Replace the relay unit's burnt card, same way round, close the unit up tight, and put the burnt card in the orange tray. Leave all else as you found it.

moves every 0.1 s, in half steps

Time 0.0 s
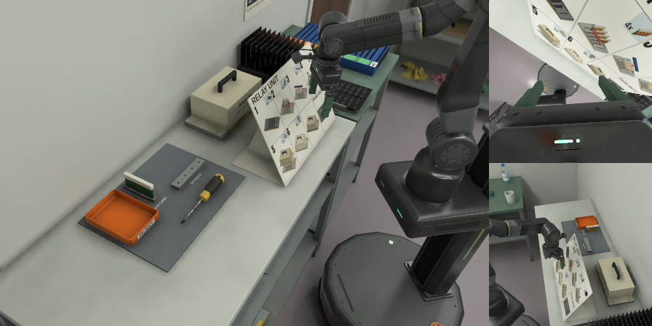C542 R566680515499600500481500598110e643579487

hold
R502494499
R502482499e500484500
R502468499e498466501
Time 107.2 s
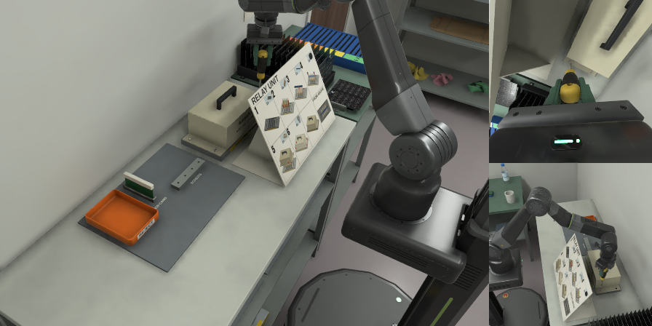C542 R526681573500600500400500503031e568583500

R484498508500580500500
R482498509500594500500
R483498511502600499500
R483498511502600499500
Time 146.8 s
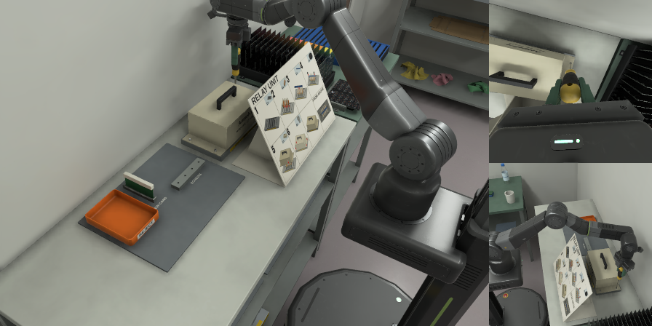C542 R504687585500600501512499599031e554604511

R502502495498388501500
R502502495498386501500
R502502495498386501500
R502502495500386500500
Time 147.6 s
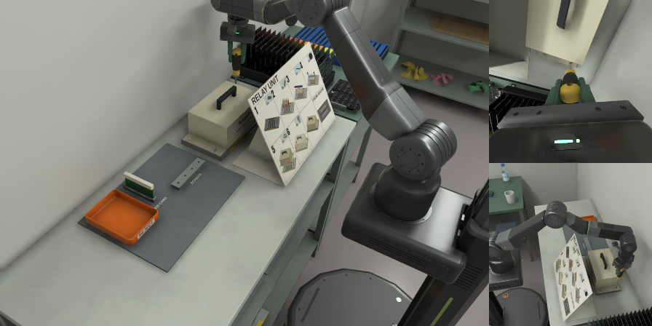C542 R505687585500600500400500503031e554603510

R504502499500432500500
hold
hold
R501502497500498500500
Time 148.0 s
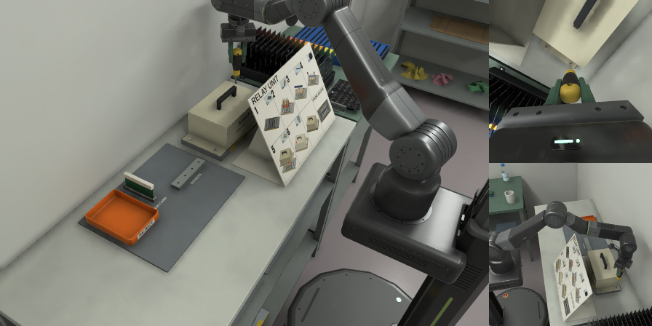C542 R505687585500600500401500483031e554603510

hold
hold
R501494497
R501484497
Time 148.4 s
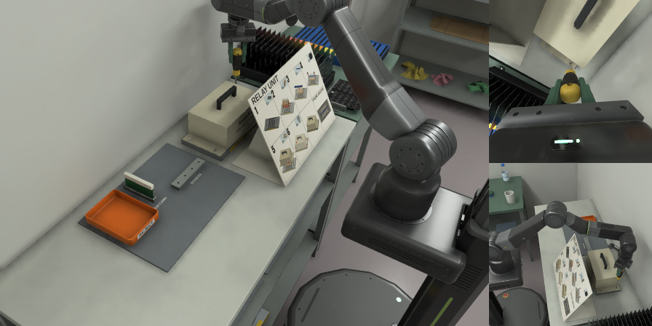C542 R505687585500600500401500483031e554602510

R501470497
R501460497
R501450497
R501440497500502500500
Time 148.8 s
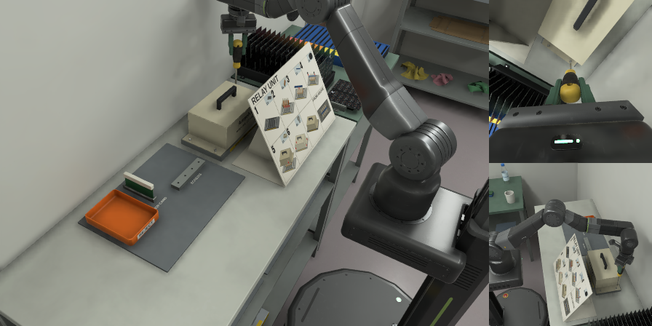C542 R505678585500600500401500483031e555600509

R500420494500508500500
R495410487500518500500
R483432470500550500500
R473470455500582500500
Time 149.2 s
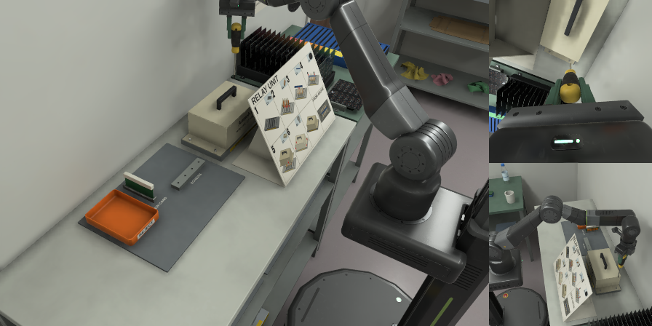C542 R503663581500600500400500510031e556596506

R467490444500600500500
R467496440499604498500
R467496440499606498500
R468498442500606500500
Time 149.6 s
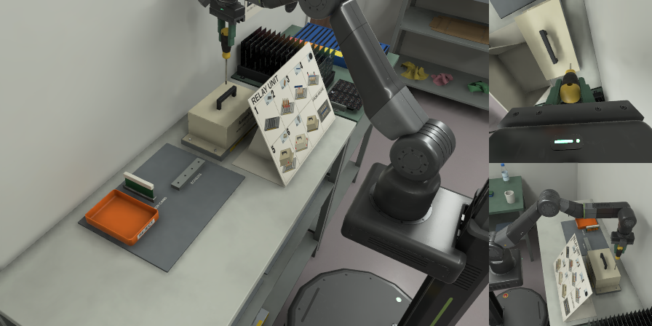C542 R496662570500600500429500570031e554592499

R468498442500606500500
R468498442500606500500
R466498442500606500500
R466498442500606500500
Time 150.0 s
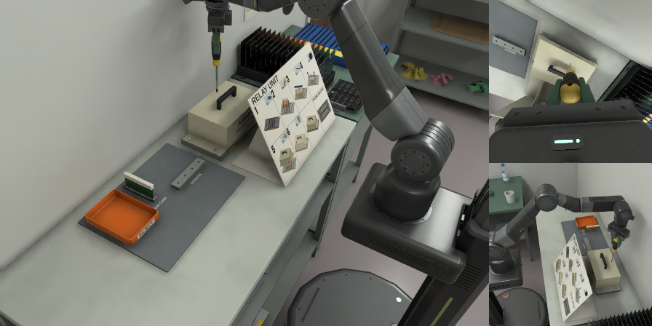C542 R488663557500600500509500600031e552589492

R468498442500606500500
R468498442500606500500
R468498442500606500500
R469498443500606500500
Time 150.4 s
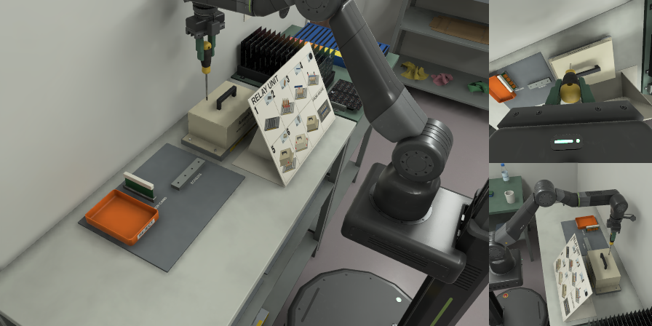C542 R481662546500600500570500571031e550587486

R469498443500606500500
R466498442500606500500
R466498442500606500500
R469500443500604500500
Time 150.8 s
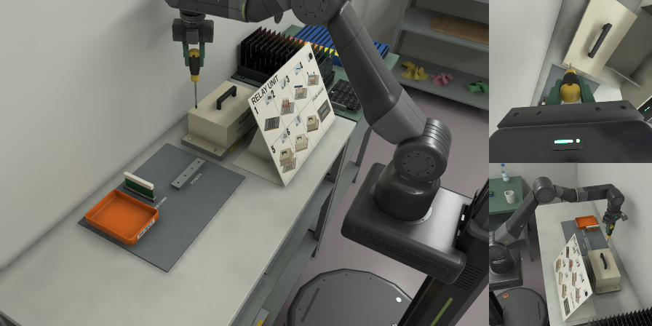C542 R474662534500600500600500500031e547587480

R474514452500590500500
R480532463500570500500
R490560478500540500500
R498578490500516500500
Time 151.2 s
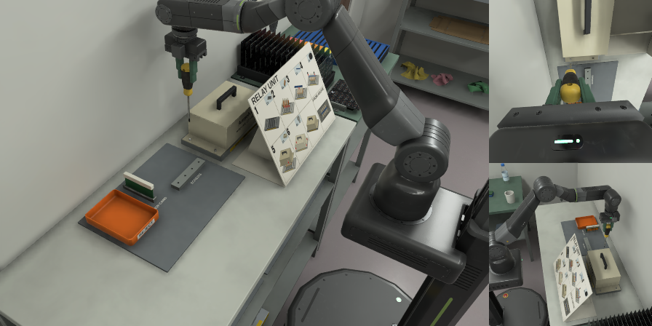C542 R469672525501600500586499450031e544589476

R501568497
R502544499
R504520500501500502500
hold
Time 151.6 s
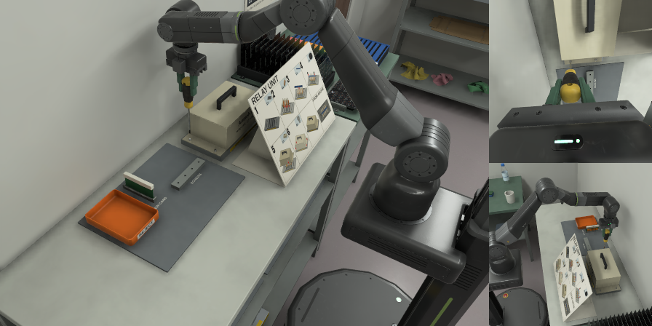C542 R469681525500600500586500449031e541591477

R502496499
hold
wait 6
R503498501
hold
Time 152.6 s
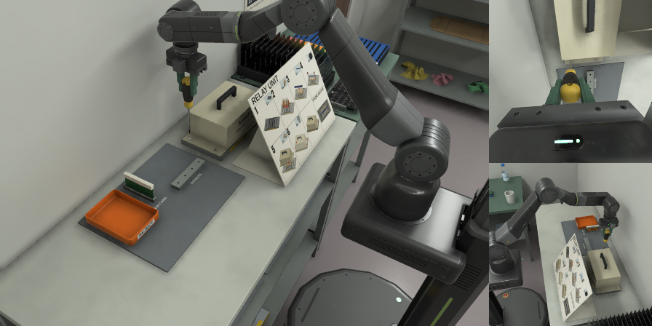C542 R469681525500600500586500449031e542591477

R503498501
hold
hold
R502510499500496500500
R504522499500494500500
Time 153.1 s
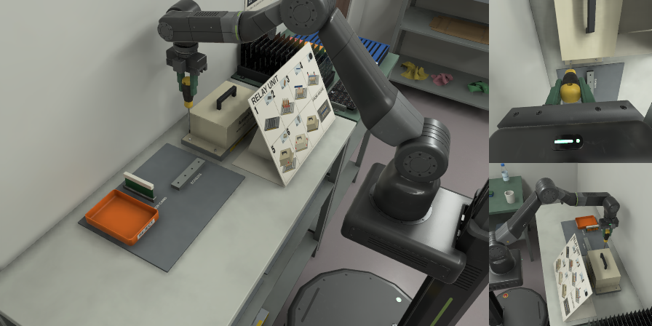C542 R469682526500600500587500450031e541592477

R504524499500494500500
R504518499500496500500
R502514499
R502510499
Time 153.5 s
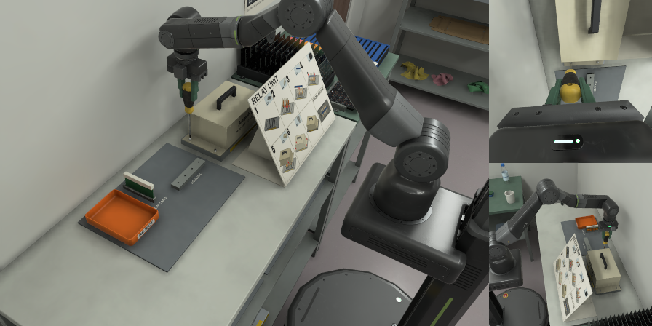C542 R469686526500600500588500453031e540593478

R502508499
R502508499
R502506499
hold
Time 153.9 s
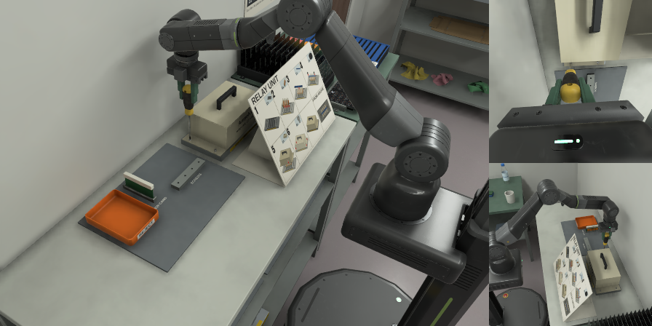C542 R469688526500600500588500453031e540594478

hold
R502502499500456500500
R500502500500410500500
R500502500500392500500
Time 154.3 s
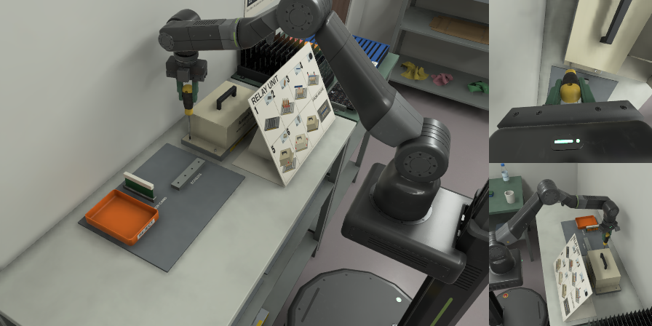C542 R469688526500600500600500492031e540594478

R499502498500392500500
R501502497500392500500
R501502497500392500500
R501502497500392500500
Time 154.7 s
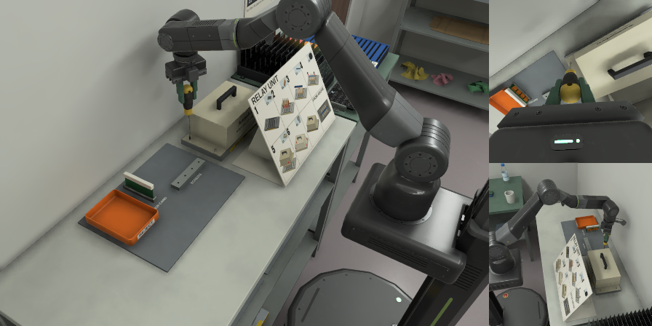C542 R468688525500600500575500566031e539594478

R503502497500390500500
R503502497500390500500
R504502499500392500500
R504502499500392500500
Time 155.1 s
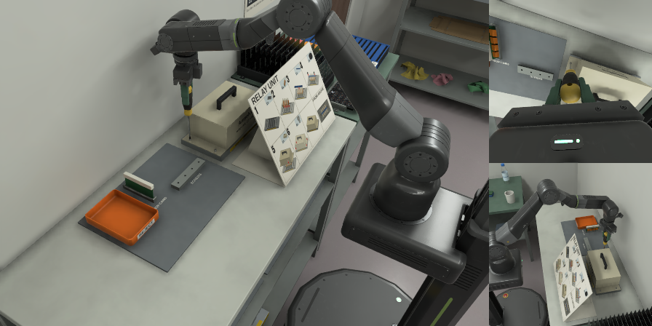C542 R468688525500600500505500600031e540594478

R504502499500392500500
R504502499500390500500
R504502499502390499500
R504502499502392499500
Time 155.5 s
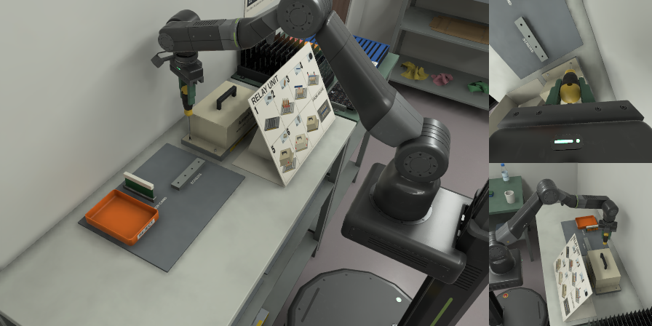C542 R468688525500600500439500579031e540593477

R504502499500392500500
R504502500500390500500
R504502500500390500500
R504502500500392500500
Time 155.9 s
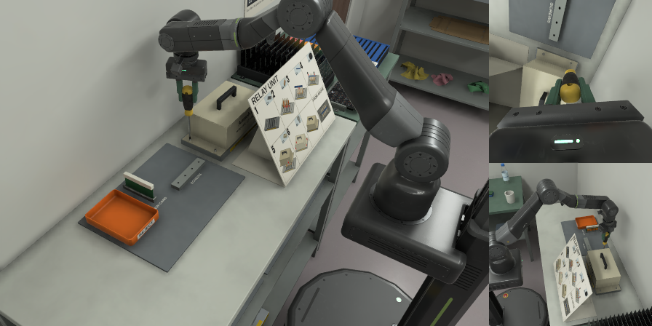C542 R469688524500600500400500501031e540593477

R504500500500400500500
R504496500501444502500
R504490499503496501500
R502490499502550499500
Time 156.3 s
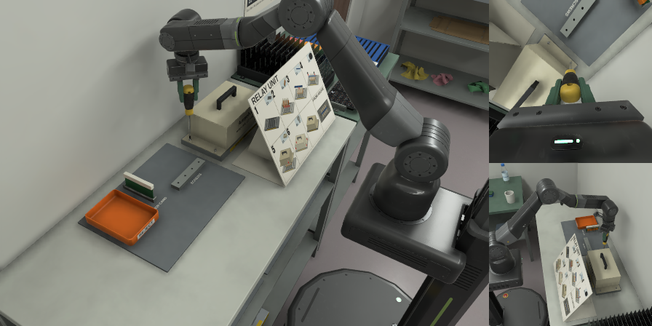C542 R469687524500600500403500475031e540592477

R500494500500586500500
R500498500500602500500
R500498500500604500500
R499498498500604500500
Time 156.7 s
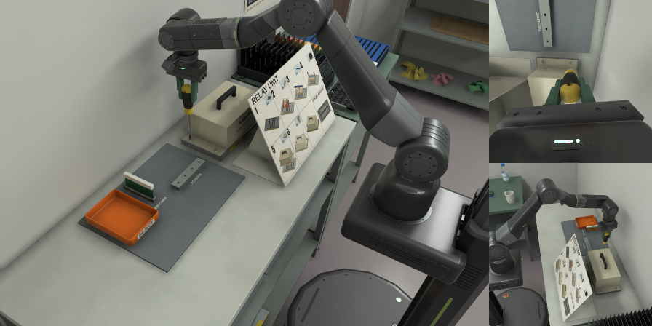C542 R469687525500600500412500548031e540593477

R500498500500606500500
R502498499500606500500
R503498501500604500500
R501498502500604500500
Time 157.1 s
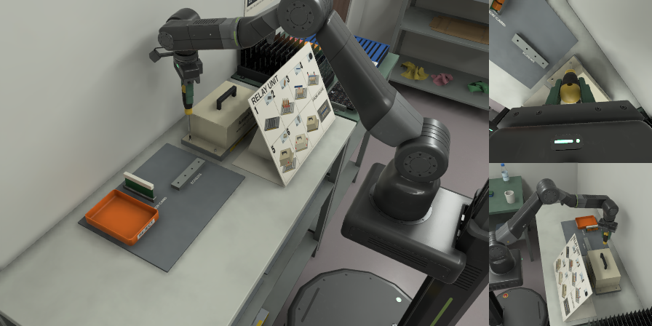C542 R468687525500600500471500596031e540593477

R501498502500606500500
R502498499500606500500
R503498501500606500500
R503498501500606500500
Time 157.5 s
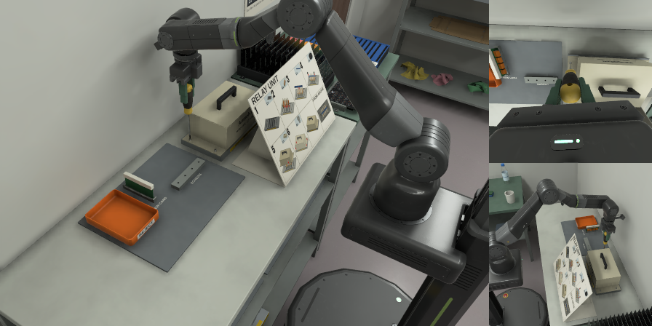C542 R468687525500600500548500588031e540593478

R503498501500604500500
R504498500500604500500
R504498500500606500500
R504498499500606500500
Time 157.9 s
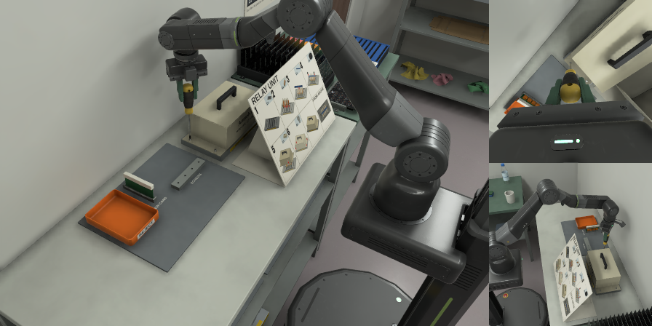C542 R469687525500600500596500528031e540593478

R502498499500606500500
R502498499500604500500
R504498500500604500500
R506498498500606500500
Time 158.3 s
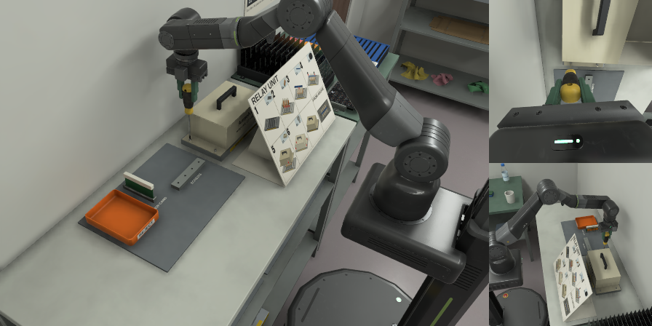C542 R469687525500600500588500453031e540593478

R504496499500606500500
R504496499502606499500
R504498499502598499500
R501502497500562500500
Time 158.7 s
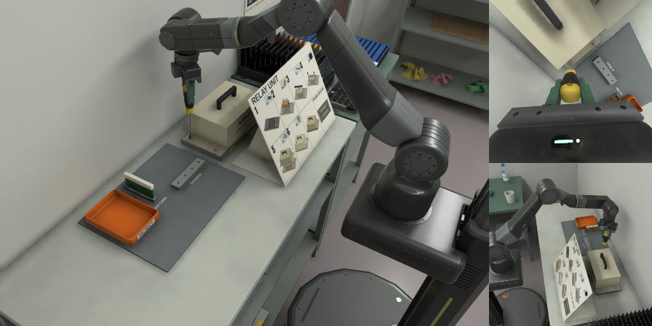C542 R469687525500600500534500406031e540593478

R502504499
R502506499
R502504499
R502502499
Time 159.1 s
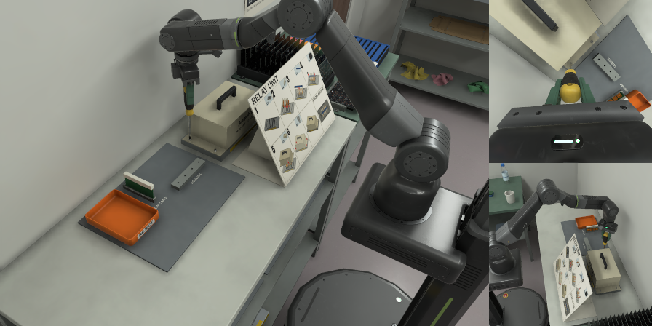C542 R469688525500600500530500405031e540593478

hold
hold
R502502499500456500500
R502502499500412500500
R500502500500394500500
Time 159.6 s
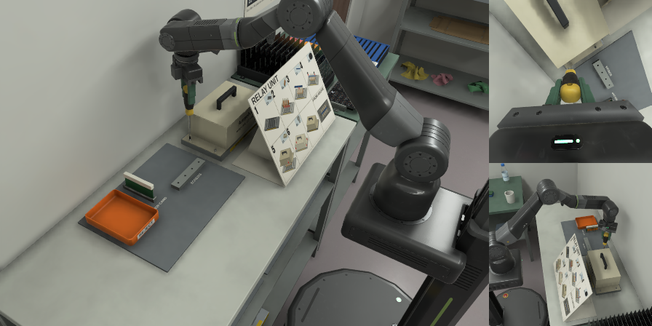C542 R469688525500600500558500419031e540593478

R500502500500392500500
R500502500500392500500
R500502500500392500500
R500502500498390501500
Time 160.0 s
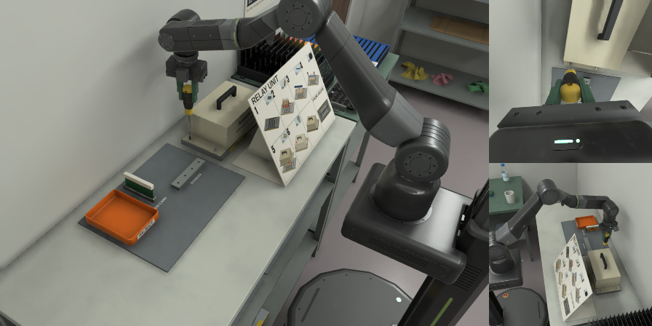C542 R469688525500600500599500484031e540594478

R502502499498390501500
R501502497500392500500
R501502497500392500500
R501502497500392500500
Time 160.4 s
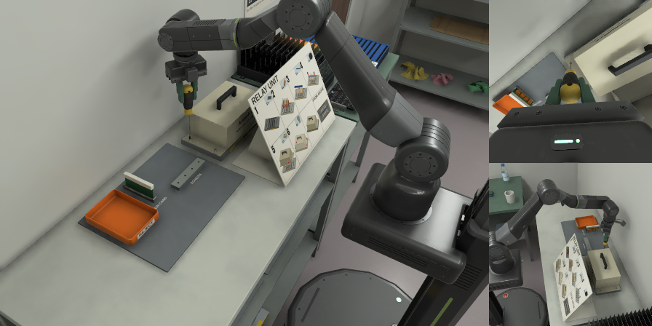C542 R468688525500600500580500560031e539594478

R503502497500392500500
R503502497500390500500
R503502497500390500500
R504502499500392500500
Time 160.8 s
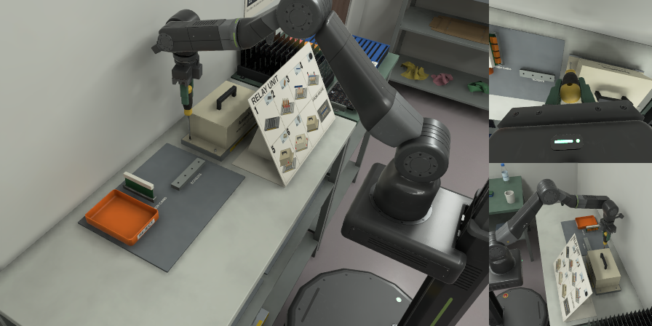C542 R468688525500600500523500597031e540593478

R504502499500392500500
R504502499500392500500
R504502499500390500500
R504502499500390500500
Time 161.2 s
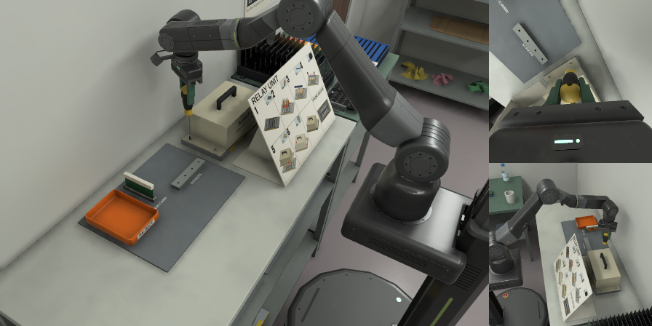C542 R468688525500600500447500585031e540593477

R504502499500392500500
R504502499500392500500
R504502499500392500500
R504502500500392500500
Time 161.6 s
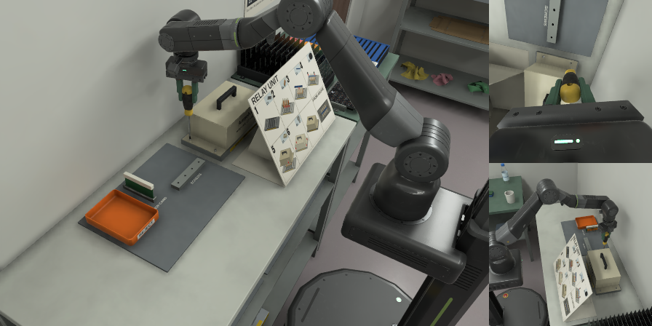C542 R469688524500600500401500511031e540593477

R504500500500400500500
R504496500500442500500
R504490499500496500500
R502490499502550499500
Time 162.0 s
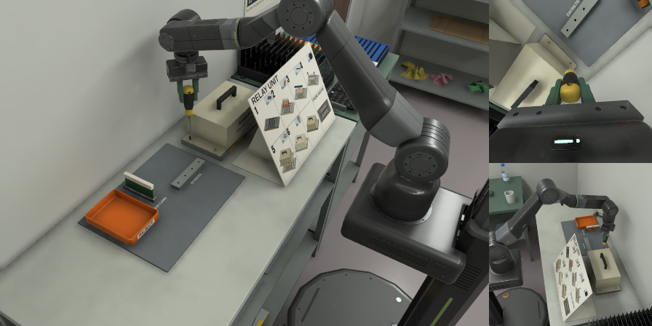C542 R469687524500600500404500470031e540593477

R502494499502586499500
R499498498500602500500
R500498500500604500500
R500498500500604500500
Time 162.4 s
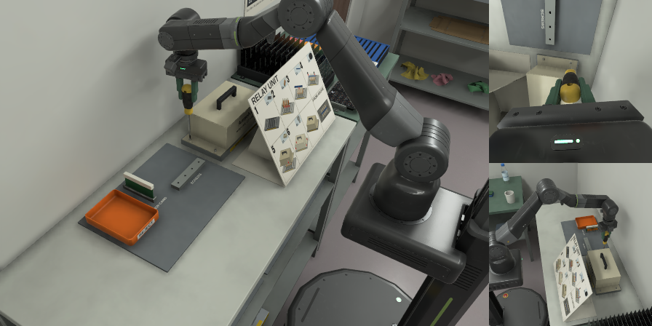C542 R469687524500600500408500539031e540593477

R500498500500604500500
R500498500500606500500
R503498501502606499500
R503498501502606499500
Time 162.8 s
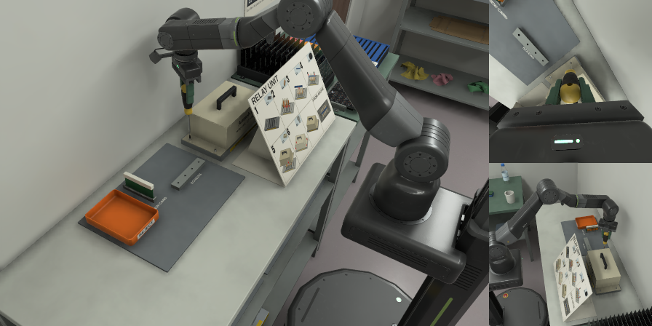C542 R468687525500600500462500593031e540593477

R500498500500604500500
R501498502500604500500
R503498501500606500500
R503498501500606500500
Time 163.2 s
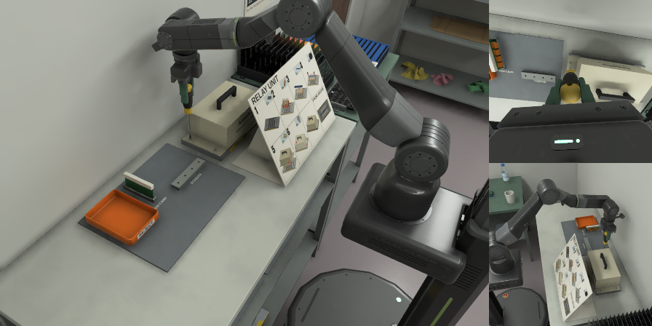C542 R468687525500600500539500592031e540593478

R503498501500606500500
R503498501500606500500
R504498500502604499500
R504498500502604499500
